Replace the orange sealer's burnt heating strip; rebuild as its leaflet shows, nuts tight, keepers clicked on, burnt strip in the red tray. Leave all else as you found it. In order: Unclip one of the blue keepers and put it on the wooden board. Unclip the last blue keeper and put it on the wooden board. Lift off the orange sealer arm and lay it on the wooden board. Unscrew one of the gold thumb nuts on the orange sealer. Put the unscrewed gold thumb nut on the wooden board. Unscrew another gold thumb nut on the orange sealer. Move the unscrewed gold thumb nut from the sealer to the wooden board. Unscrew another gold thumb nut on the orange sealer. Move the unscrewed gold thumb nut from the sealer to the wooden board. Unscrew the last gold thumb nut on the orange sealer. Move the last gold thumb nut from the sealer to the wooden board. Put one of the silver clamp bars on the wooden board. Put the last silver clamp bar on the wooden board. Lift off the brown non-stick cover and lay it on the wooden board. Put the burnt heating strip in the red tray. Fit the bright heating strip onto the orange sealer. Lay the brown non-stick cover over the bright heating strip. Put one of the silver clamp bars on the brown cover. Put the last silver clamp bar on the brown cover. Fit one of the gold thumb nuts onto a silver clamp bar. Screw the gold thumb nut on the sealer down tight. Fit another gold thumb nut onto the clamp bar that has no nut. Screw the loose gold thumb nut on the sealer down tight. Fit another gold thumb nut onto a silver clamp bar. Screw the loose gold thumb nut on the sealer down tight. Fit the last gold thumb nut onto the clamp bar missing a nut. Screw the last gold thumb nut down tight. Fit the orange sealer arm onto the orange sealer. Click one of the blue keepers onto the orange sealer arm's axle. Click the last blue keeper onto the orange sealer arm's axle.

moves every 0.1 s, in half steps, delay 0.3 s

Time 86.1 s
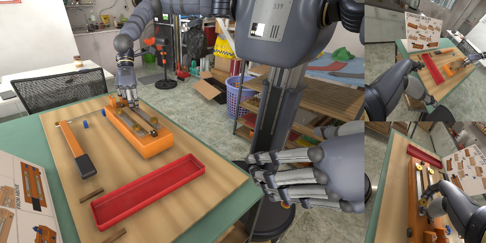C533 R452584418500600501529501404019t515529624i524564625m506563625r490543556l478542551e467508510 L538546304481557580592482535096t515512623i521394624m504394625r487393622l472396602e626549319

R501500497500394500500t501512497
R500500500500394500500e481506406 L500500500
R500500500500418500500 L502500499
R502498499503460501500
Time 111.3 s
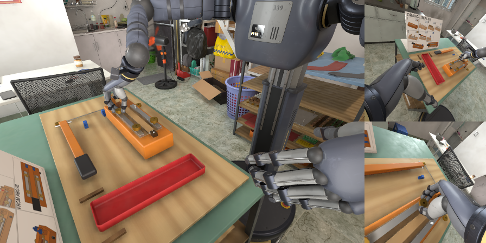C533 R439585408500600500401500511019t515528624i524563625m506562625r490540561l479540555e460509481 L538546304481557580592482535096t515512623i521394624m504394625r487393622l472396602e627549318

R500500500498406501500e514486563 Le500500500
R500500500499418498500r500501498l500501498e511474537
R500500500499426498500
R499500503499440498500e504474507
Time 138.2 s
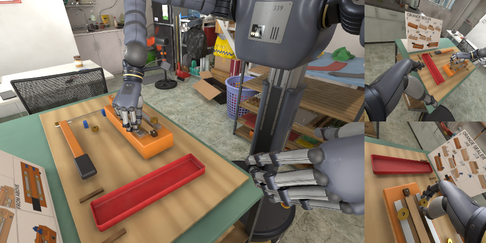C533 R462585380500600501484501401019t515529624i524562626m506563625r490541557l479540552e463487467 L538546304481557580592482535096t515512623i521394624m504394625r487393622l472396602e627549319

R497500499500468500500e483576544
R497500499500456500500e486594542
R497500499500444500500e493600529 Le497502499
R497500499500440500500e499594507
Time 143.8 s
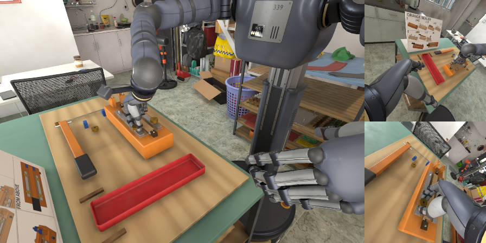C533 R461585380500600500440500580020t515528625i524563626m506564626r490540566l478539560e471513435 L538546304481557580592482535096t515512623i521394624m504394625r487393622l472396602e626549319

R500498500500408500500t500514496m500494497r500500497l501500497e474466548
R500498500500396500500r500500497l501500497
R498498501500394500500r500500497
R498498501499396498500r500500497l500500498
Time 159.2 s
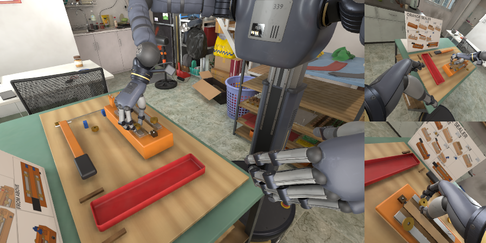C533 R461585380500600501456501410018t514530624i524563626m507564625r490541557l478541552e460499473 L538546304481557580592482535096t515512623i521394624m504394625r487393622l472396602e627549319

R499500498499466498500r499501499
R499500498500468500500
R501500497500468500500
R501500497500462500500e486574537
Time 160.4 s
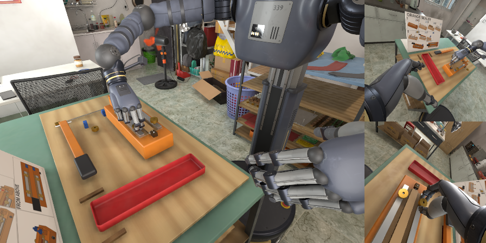C533 R461585380500600500570500428018t515530625i524563626m507563625r490543556l478542551e461519469 L538546304481557580592482535096t515512623i521394624m504394625r487393622l472396602e627549319

R503500501503394501500e536488381
R502500499503426501500
R502500499503468501500
R501500502
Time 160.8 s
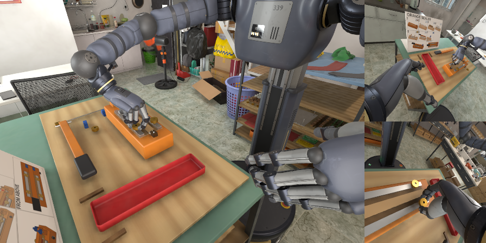C533 R461585380501600499600499501018t514529624i524563626m507563625r490543556l478542551e466521446 L538546304481557580592482535096t515512623i521394624m504394625r487393622l472396602e627549319

hold
Rt500512497i499494498
R500500500501502502500t500506499i499497499m500499500
R501500502501506502500t500499500i500501500m500501500
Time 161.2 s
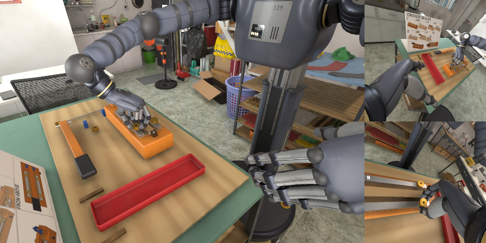C533 R461585380501600500599499515018t515529624i524563626m507563625r490543556l478542551e468520441 L538546304481557580592482535096t515512623i521394624m504394625r487393622l472396602e627549319

R501500502501538502500t500498500i500502500m500502500
R500502500501578502500t500498500i500503500m500503500e469498581
R497502504501600502500t500497500i500504500m500504500
R498498505501608502500m500502500e471490615
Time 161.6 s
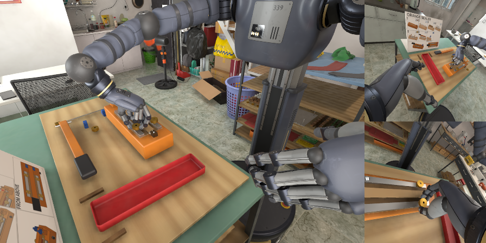C533 R462585380500600500600500502022t514527625i524564626m507564625r490543556l478542551e467521445 L538546304481557580592482535096t515512623i521394624m504394625r487393622l472396602e627549319

R499498503500608500500i500503500m500501500r500499502l500499501
R498498501498606501500t501500500m500501501r500498503l500498504e487466593
R498498501498592501500i500501500r500499503l501497504
R501498502497572499500m500501500r500499506l501499505e496456539
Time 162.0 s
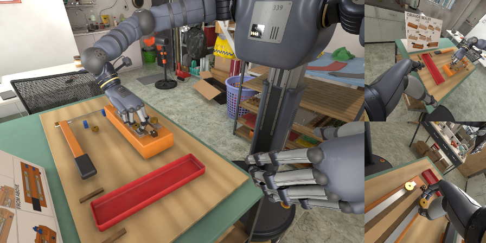C533 R461585380500600501572501431028t514524625i524568626m507567625r490543557l478542551e461519468 L538546304481557580592482535096t515512623i521394624m504394625r487393622l472396602e627549319

R501500502498560501500i500499500r500499505
R500500500500556500500t500501500r500499505l500500503
R500500500500552500500r500500502e501452493
R502500499500550500500r500500502l500500502
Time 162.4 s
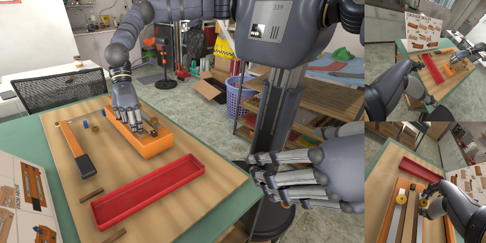C533 R461585380499600500521501402029t515524625i524569626m507568625r490541563l479539557e460509477 L538546304481557580592482535096t515512623i521394624m504394625r487393622l472396602e627548319

R502500499500548500500e501476490
R500498500500548500500
R500500500500558500500
R500500500500574500500
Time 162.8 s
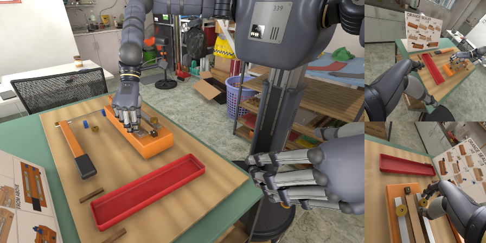C533 R461585380500600501483501401028t515525625i524568626m507568625r490540566l478539559e460501476 L538546304481557580592482535096t515512623i521394624m504394625r487393622l472396602e626549319

R499498498498584501500e499528469
R499500498498594501500
R499500498500602500500e507518425
R500500500503606501500
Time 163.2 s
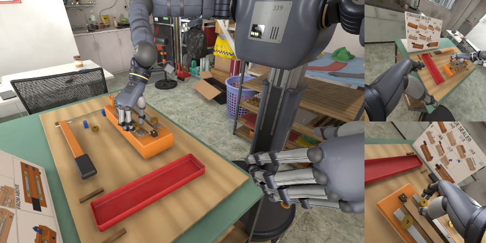C533 R461585380500600500435500424028t515525625i524568626m507568625r490540566l478539559e460507473 L538546304481557580592482535096t515512623i521394624m504394625r487393622l472396602e627549319

R502500499503606501500
R502502499502606499500e525524412
R501500502502608499500
R501500502503608501500
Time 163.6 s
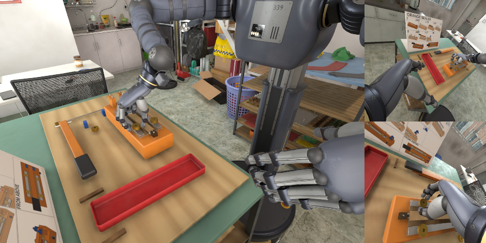C533 R461585380500600499400500492028t515525625i524568626m507568625r490540566l478539559e462512456 L538546304481557580592482535096t515512623i521394624m504394625r487393622l472396602e627549319

R503502501504602498500e533512427
R504502500502576499500e526486443
R502496499500546500500e515482469
R501498502502522499500
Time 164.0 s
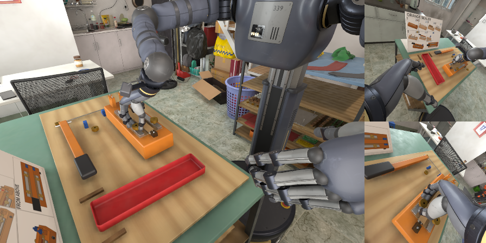C533 R461585380500600500426500567028t515525625i524568626m507568625r490540566l478539559e469517440 L538546304481557580592482535096t515512623i521394624m504394625r487393622l472396602e626549319

hold
R501502502500500500500
hold
Rt500506500i500495500m500496501
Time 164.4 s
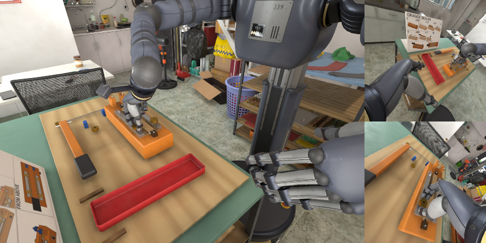C533 R461585380500600501442500581028t515525625i524568626m507568625r490540566l478539559e471515435 L538546304481557580592482535096t515512623i521394624m504394625r487393622l472396602e627548319

R500498500i500494500
Rt500506500i500494500m500495500
R498498501500498500500t500501499i499498499m500493499
R500498500500492500500t500507498i499497499m500497499
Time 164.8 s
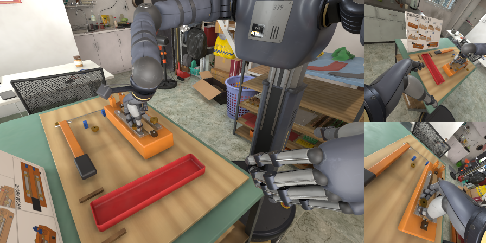C533 R461585380500600500442500581022t515528625i524565626m507566626r490540566l478539559e471515435 L538546304481557580592482535096t515512623i521394624m504394625r487393622l472396602e627548319

R500498500500480500500t501512497i499495499m499496498r500500497l501500498
R500498500500464500500t501513497i499495499
R498498501500434500500t500511497r500500497l501501497e481472533
R498498501500408500500r500500497
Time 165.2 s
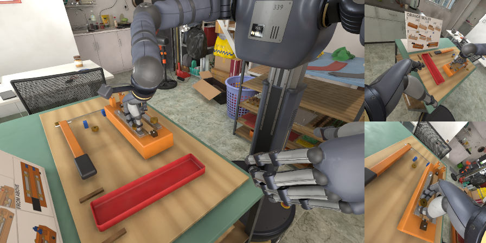C533 R461584380500600500436500577020t516529625i524564626m506564626r490540565l478539559e470514436 L538546304481557580592482535096t515512623i521394624m504394625r487393622l472396602e627548319

R498498501499396498500t500512497m500495498r500500497l501500498
R498498501499394498500t501513496i500494498r500500497l500500498
R498498501498394501500t501514496m500494498r500500497l500500498e477466579
R498498501498396501500t500515496i499494498l500500498
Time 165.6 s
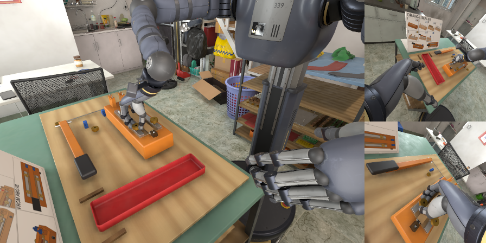C533 R461584380500600501403500523019t515529625i523563626m506564626r490540561l479540556e465508447 L538546304481557580592482535096t515512623i521394624m504394625r487393622l472396602e627548319

R500498500499396498500r500501497l500501498e484478588
R499498498499396498500l500501498
R498498501499402498500e495478562
R498500501499410498500
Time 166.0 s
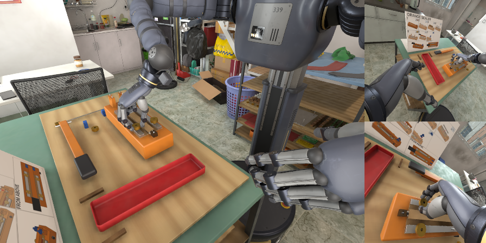C533 R462585380500600501416500446018t515529625i524562625m506564626r490540558l479540553e461503464 L538546304481557580592482535096t515512623i521394624m504394625r487393622l472396602e626549318

R499500498499426498500m500494497r500501499l500501499e505456504
R499498498497448499500e509450486
R499498498497462499500
R499498498500466500500r499502499e506476485
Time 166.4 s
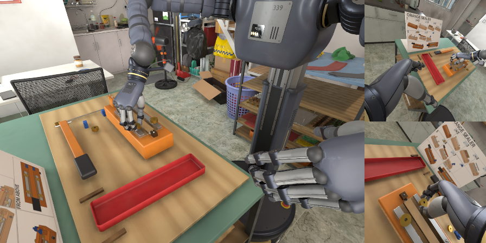C533 R462585380500600501469501405018t515530625i524563625m506564626r490541557l478541551e461496472 L538546304481557580592482535096t515512623i521394624m504394625r487393622l472396602e627549319

R497498499500468500500
R496500497500466500500e491542521
R499500498500460500500e487578534 L500500500
R499500498500450500500e489596535
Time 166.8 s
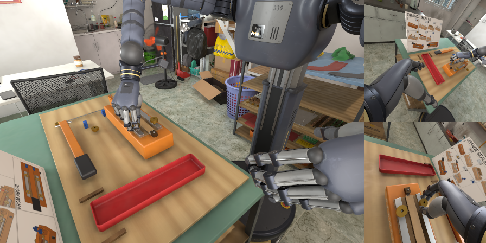C533 R462584380500600500496500400018t514530625i524563625m506564625r490543556l478542551e462491470 L538546304481557580592482535096t515512623i521394624m504394625r487393622l472396602e627549319

R497500499500442500500e496594518 Le503496501
R499500498499438498500e503584496
R499500498500422500500e507578471
R499500498500404500500
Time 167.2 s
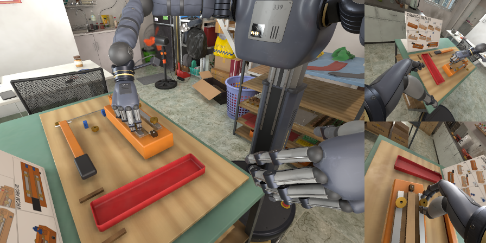C533 R461584380500600501532501405018t514529625i524562625m506564625r490543556l478542551e460509476 L538546304481557580592482535096t515512623i521394624m504394625r487393622l472396602e627548319

R499500498501394497500
R499500498502392499500
R502500499500392500500e529500382
R502500499500398500500e535486388
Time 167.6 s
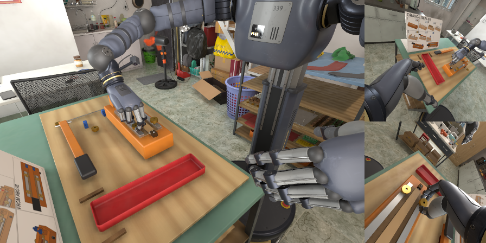C533 R461584380500600500585500447018t515530625i524563625m506564625r490543556l478542551e462521463 L538546304481557580592482535096t515512623i521394624m504394625r487393622l472396602e627549318

R502498499502434499500
R502498499503476501500
hold
hold
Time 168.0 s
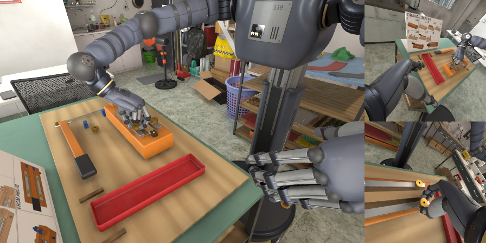C533 R461584380501600499599500513018t515530625i524563625m506564625r490543556l478542551e468520443 L538546304481557580592482535096t515512623i521394624m504394625r487393622l472396602e627549318

hold
R502498499
R502496499
R502492499
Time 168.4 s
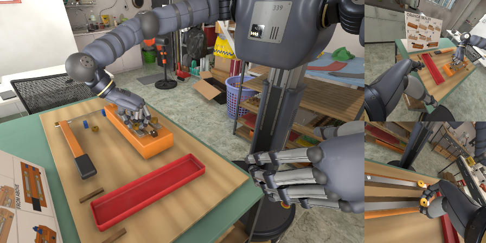C533 R461584380500600499599500514018t515530625i524563625m506564625r490543556l478542551e468520442 L538546304481557580592482535096t515512623i521394624m504394625r487393622l472396602e627549318

R502490499
R503488501
R503488501
R500490500
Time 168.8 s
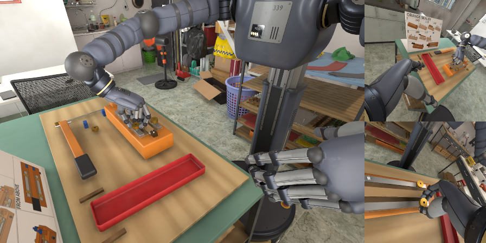C533 R461583380500600499599500514018t515530625i524563625m506564625r490543556l478542551e468519442 L538546304481557580592482535096t515512623i521394624m504394625r487393622l472396602e627549318

R499494503
L498500501
hold
hold
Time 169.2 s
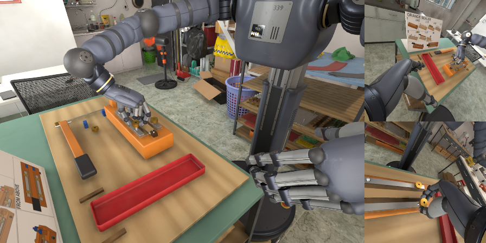C533 R461581380500600500599500514018t514530625i524563625m506564625r490543556l478542551e468519442 L538546304481557580592482535096t515512623i521394624m504394625r487393622l472396602e627549319

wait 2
R499494498
R500488496500504500500
R499488489500522500500
R499492482500542500500
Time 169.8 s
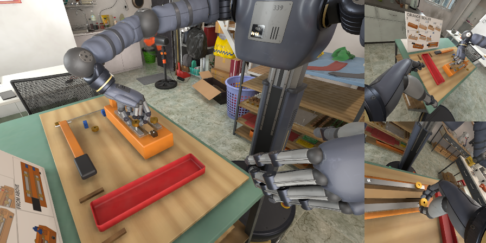C533 R461581380500600500599500514018t514530625i524563625m506564625r490543556l478542551e468518442 L538546304481557580592482535096t515512623i521394624m504394625r487393622l472396602e627549318

R500496475500562500500e485496535
R502498470500576500500e481494544 L501498502
R500498466500582500500e482496551
R500500466498584501500e482496551
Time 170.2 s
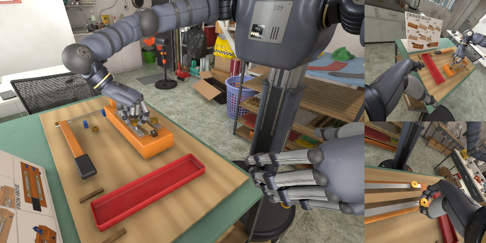C533 R461579377500600500600500491018t514530625i524563625m506564625r490543556l478542551e466518447 L538546304481557580592482535096t515512623i521394624m504394625r487393622l472396602e627549318

R500500466498584501500e486492553
R501500468498584501500e488484545
R500498466498582501500e491470530
R501498463498578501500e496454509
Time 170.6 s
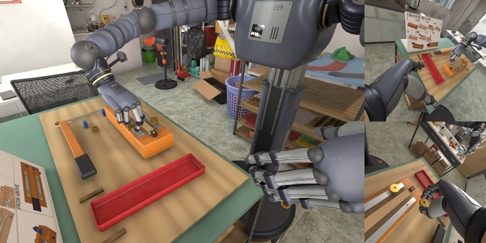C533 R461579369500600501576501435018t514530625i524563625m506564625r490543556l478542551e462516457 L538546304481557580592482535096t515512623i521394624m504394625r487393622l472396602e627548318

R502504465497570499500e499446489
R502508470498560501500e506444477
R500512475501554502500e511446462
R499518478500552500500e513462461
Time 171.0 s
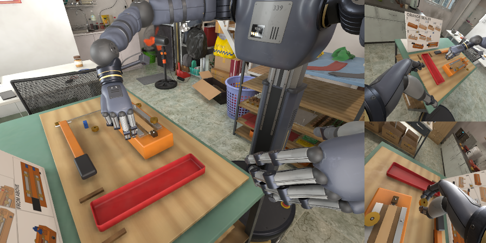C533 R461579361500600501524501403018t514530625i524563625m506564625r490543556l478542551e461507459 L538545304481557580592482535096t515512623i521394624m504394625r487393622l472396602e627548319

R500526479500552500500e510496467
R502532478500552500500e506530474 L500500500
R502542474498560501500e508566473 Le500500500
R498558471499572503500e517580456
